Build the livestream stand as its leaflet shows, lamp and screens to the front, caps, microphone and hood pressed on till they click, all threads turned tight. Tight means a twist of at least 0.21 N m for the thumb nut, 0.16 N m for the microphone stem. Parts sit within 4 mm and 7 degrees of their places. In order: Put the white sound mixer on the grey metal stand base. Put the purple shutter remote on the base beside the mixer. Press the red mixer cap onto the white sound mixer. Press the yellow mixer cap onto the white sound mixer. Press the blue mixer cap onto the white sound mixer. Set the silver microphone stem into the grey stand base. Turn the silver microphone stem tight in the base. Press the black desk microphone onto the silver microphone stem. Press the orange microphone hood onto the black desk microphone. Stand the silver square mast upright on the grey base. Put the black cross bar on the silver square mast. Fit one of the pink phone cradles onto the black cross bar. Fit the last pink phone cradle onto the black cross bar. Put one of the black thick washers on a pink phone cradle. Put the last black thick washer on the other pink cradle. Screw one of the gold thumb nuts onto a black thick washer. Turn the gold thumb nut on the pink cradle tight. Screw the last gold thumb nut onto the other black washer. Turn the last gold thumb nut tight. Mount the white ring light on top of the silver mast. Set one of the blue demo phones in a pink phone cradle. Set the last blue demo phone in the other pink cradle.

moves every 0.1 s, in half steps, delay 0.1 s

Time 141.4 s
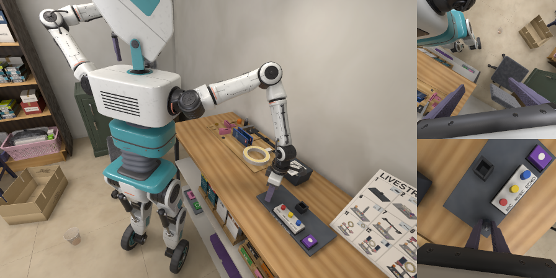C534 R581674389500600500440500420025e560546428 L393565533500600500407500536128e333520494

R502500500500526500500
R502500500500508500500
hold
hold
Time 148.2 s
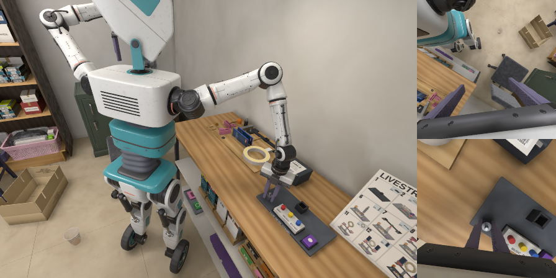C534 R581675389500600500574500433025e560546428 L393565533500600500407500536128e333520494

R502500500500594500500e500500502
R502500500500568500500
R502500500500542500500e500500498
R500500500500520500500
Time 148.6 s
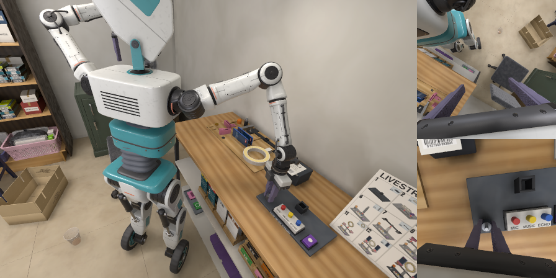C534 R581675389500600500518500402025e560547428 L393565533500600500407500536128e333520494

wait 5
R498500500
hold
hold
R496500499500512500500
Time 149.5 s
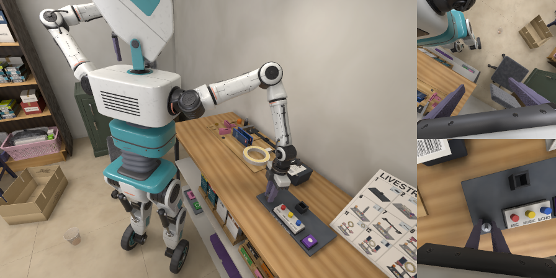C534 R581675389500600500510500400025e560546428 L393565533500600500407500536128e333520494

R496500499500520500500
R498500500500524500500
R498500500500524500500
R500500500500524500500e500500500
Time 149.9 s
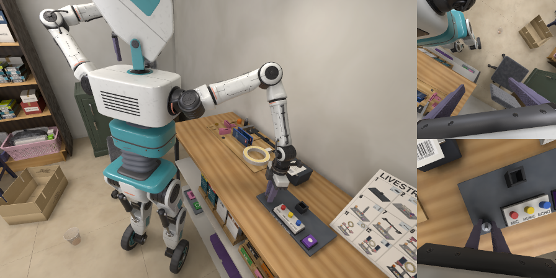C534 R581675389500600500498500400025e560546428 L393565533500600500407500536128e333520494

R500500500500522500500e499494489
hold
R500500500500504500500
hold
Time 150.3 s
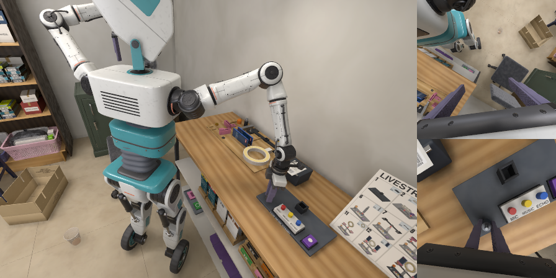C534 R581675389500600500485500401025e560546427 L393566533500600500407500536128e333520494

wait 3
R502500500
hold
hold
R502500499500510500500
R502500499500520500500
R502500500500522500500
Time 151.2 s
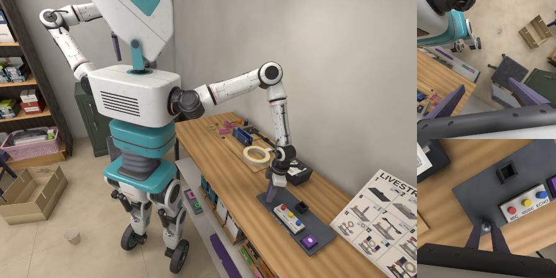C534 R581675389500600500482500402025e560546428 L393565533500600500407500536128e333520494

R502500500500522500500
R500500500500524500500
R500500500500524500500
hold
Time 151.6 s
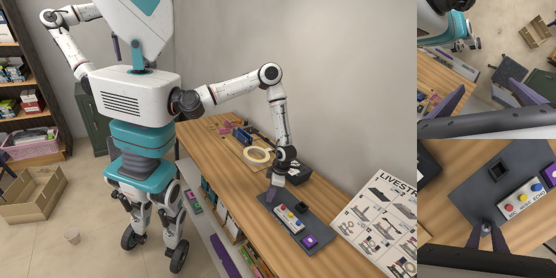C534 R581675389500600500467500406025e561547429 L393565533500600500407500536128e333520494

hold
R500500502500504500500
hold
hold
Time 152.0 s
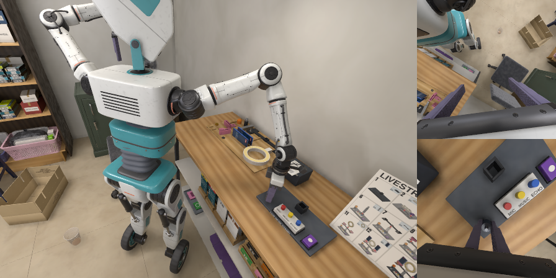C534 R581675389500600500462500408024e561547429 L393565533500600500407500536128e333520494

R500500500500502500510
hold
hold
hold
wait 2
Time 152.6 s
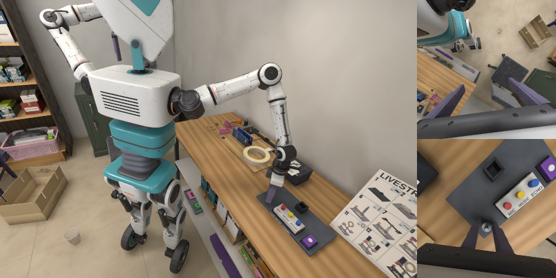C534 R581675389500600500461500408034e561547430 L393565533500600500407500536128e333520494

R498496500
R498480500
R500458500
R506432500500494500500
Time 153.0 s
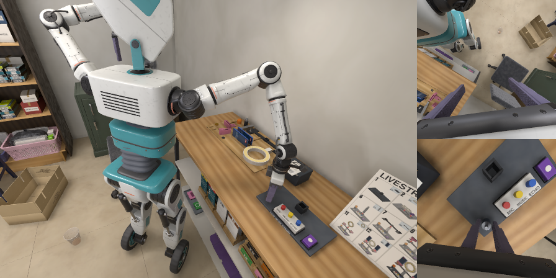C534 R581672389500600500461500408034e560546430 L393565533500600500407500536128e333520494

R511418497500488500500
R520430493500478502500
R530452487500468502503
R536470486500464500500
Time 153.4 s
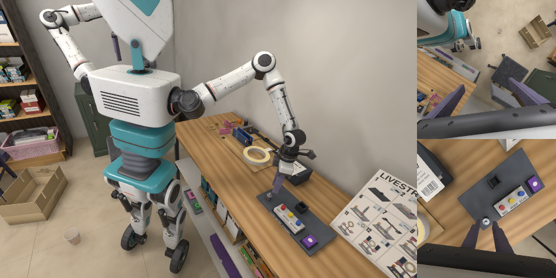C534 R585656388500600500473500404034e555539436 L393566533500600500407500536128e333520494

R536480486502462500500
R536484486500462500500
R536484486500464500500
R536484488500464500500
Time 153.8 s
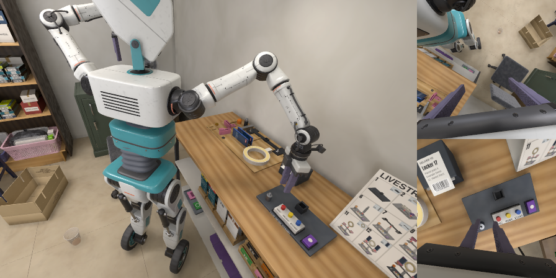C534 R593651385500600500502500400037e556539433 L393565533500600500407500536128e333520494

R536486488500464500500
R534486488500464500500e504498474
R530486487500468500500
R523490491500476500500
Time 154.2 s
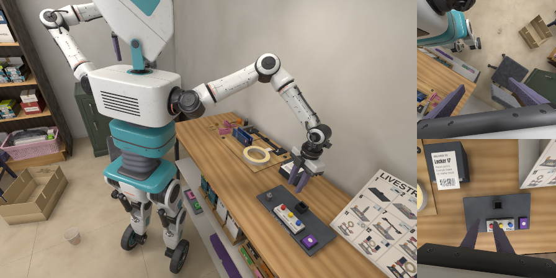C534 R601648382499600500529500404037e557540429 L393565533500600500407500536128e333520494

R516494496500486498500
R509496498500494498500
R502498499500498500500
hold
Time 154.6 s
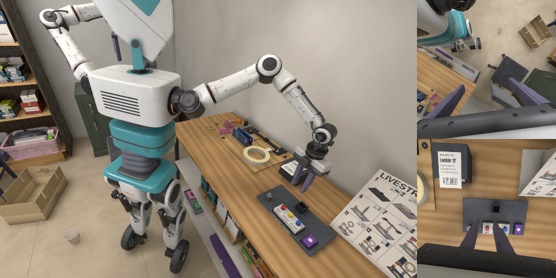C534 R603646381500600500539500408037e558540426 L393565533500600500407500536128e333520494

hold
hold
B500500506
B500500515
R500500502 B500500526
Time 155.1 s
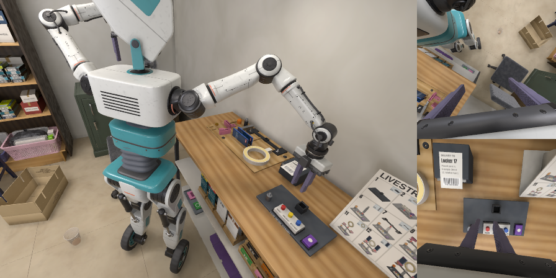C534 R604646383500600500540500408037e558540427 L392565532500600500406500535128e332520493

R499500504 L498500499 B500500536
B500500546
L498500499 B500500554
B500500561
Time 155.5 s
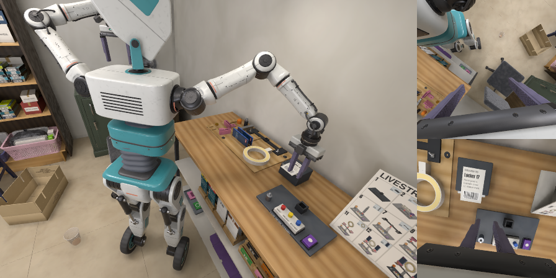C534 R608646405500600500551500414037e557540441 L379565527500600500403500523128e326520482

R501500503 B500500567
B500500572
B500500575
R500500500500498500500 L498500499 B500500576
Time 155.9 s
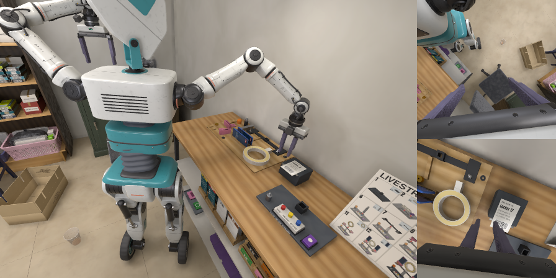C534 R609646445499600500568500427037e552540467 L359565514500600500400500502128e316520460

B500500577
B500500575
B500500572
B500500568
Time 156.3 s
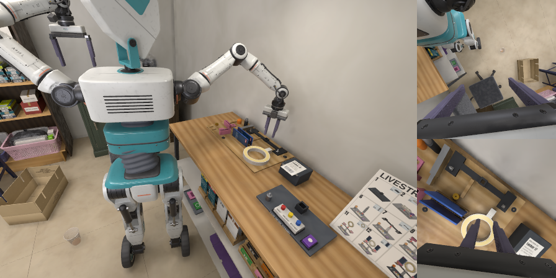C534 R600646487500600499584500445037e539540496 L341565495500600500402500478128e312520433

B500500562
B500500554
R500500497 L501500502 B500500546
B500500537
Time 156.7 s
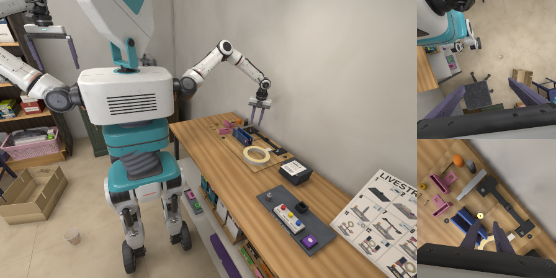C534 R586646517500600499592500462037e524540516 L330565478500600500408500461128e313520410

B500500528
R502500499 B500500517
R504500498500502500500 L501500502 B501500507
B510500501
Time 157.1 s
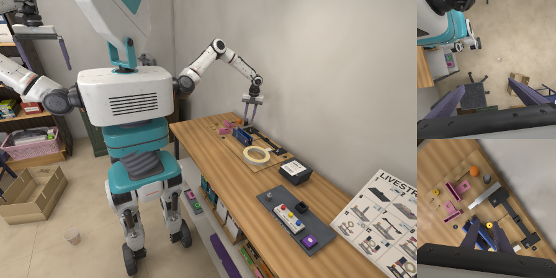C534 R579646528500600499595500469037e515540524 L326565471500600500411500454128e315520400

B525500500
B539500500
B547500501
B546500501
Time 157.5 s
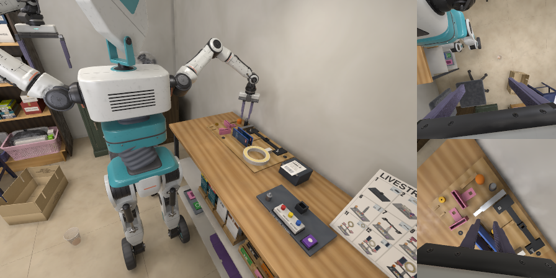C534 R574646539500600500595500468037e511540533 L321565482500600500411500454128e311520408

R499500498 B537500501
B522500501
hold
hold
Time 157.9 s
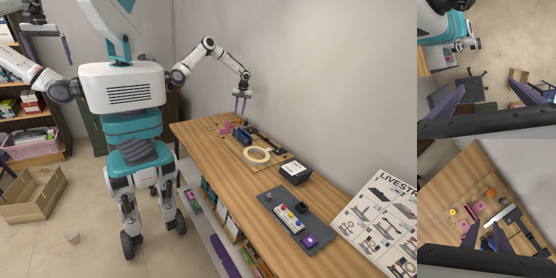C534 R566646553500600499595500468037e503540548 L314566495500600500411500453128e304520423

hold
hold
hold
hold
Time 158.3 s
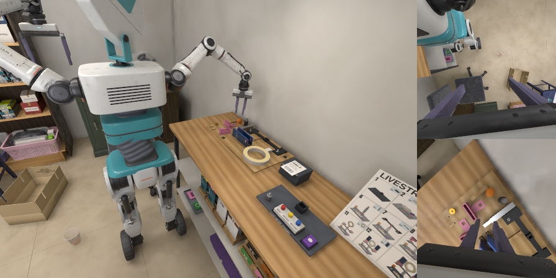C534 R567646552500600499595500468037e503540547 L314566493500600500411500453128e304520422

hold
hold
hold
R505500504500494500503
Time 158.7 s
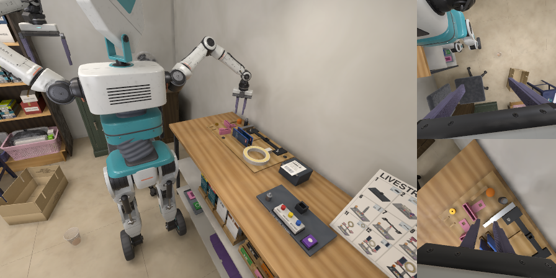C534 R567646552500600499595500468037e503540548 L314565493500600500411500453128e304520422

R513500507500486500500
R519500511500478500500
R523500515500472500504
R525500518500468500500
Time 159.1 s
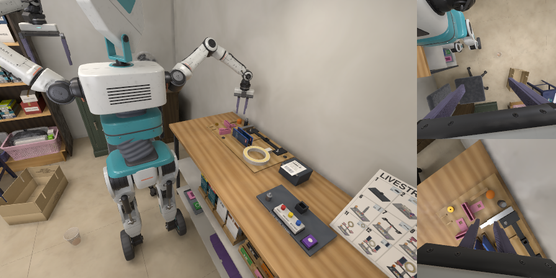C534 R570646554500600499598500481041e505541547 L314565494500600500411500453128e304520422

R528502519500468500500
R527500518500466500500
R529500517502466499500
R530500518503466501500
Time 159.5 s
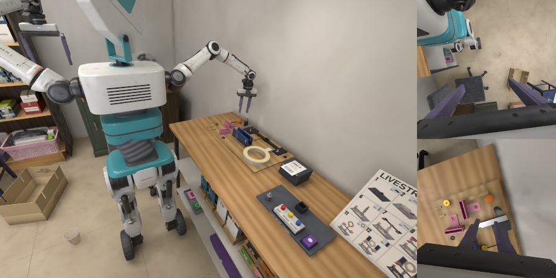C534 R576646558500600499600500507041e510545545 L314565494500600500411500453128e304520422

R530500518501466502503
R528502519500466500500
R527506518501468497500
R527516518502470499500e520538494
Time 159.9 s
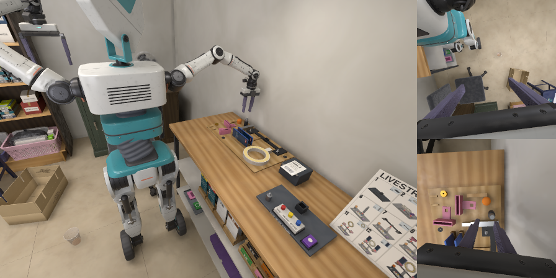C534 R583647562500600500595501533041e516550542 L314565494500600500411500453128e304520422

R523526515500474500500
R514532509500484500500
R506530504
R502518499
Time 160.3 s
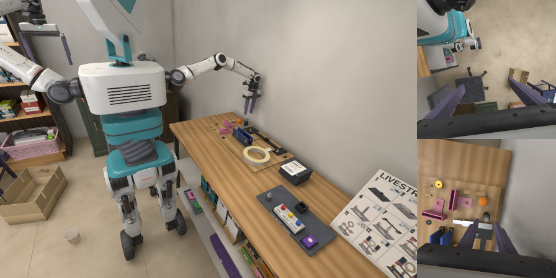C534 R587653564500600499588501547044e520558541 L315565494500600500411500453128e304520422

hold
R498500501
hold
hold
hold
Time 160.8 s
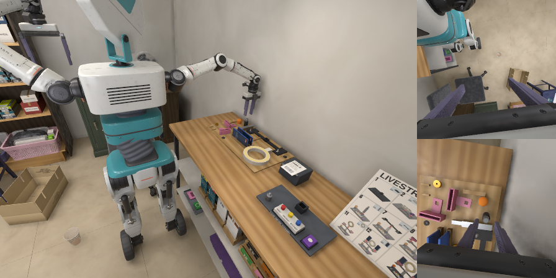C534 R587654564500600500588500547044e521559541 L314565494500600500411500453128e304520422

hold
R500512500500498500500
R500526500
R499538498
R499544498
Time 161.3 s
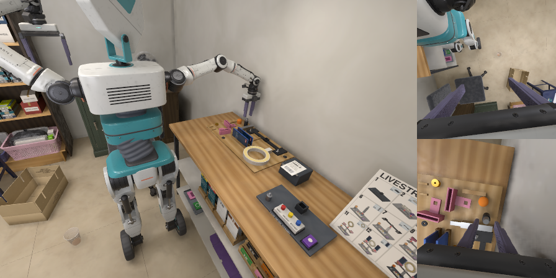C534 R586658564500600500588500548044e521561541 L314565493500600500411500453128e304520422

R499544498
R500540500
R500540500
R501538502
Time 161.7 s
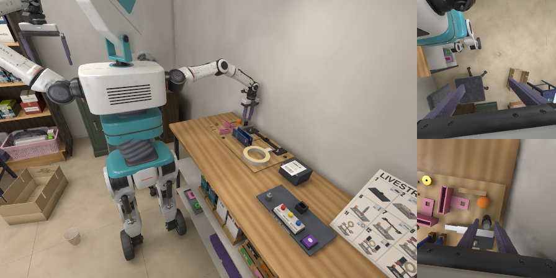C534 R586667564500600500588500548044e524566539 L314565494500600500411500453128e304520422

R500530500
R501520502
R500512500
hold
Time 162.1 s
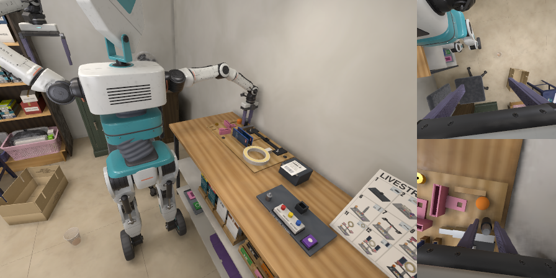C534 R586673564500600500588500548044e526571537 L314565494500600500411500453128e304520422

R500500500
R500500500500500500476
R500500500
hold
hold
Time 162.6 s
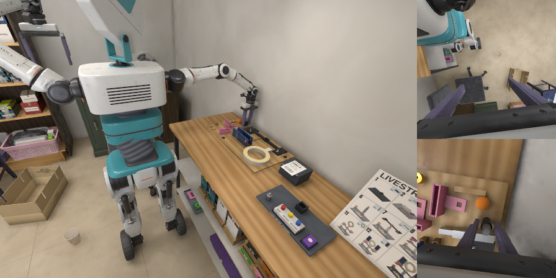C534 R586674564500600500588500548043e526571537 L314565494500600500411500453128e304520422

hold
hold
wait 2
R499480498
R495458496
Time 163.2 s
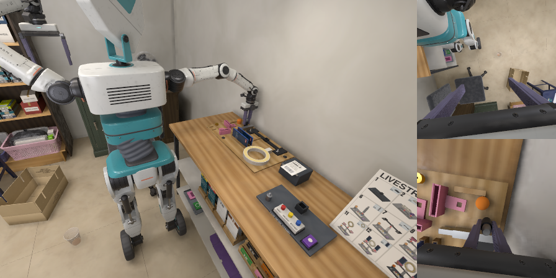C534 R586673564500600500588500548029e526571537 L314565494500600500411500453128e304520422

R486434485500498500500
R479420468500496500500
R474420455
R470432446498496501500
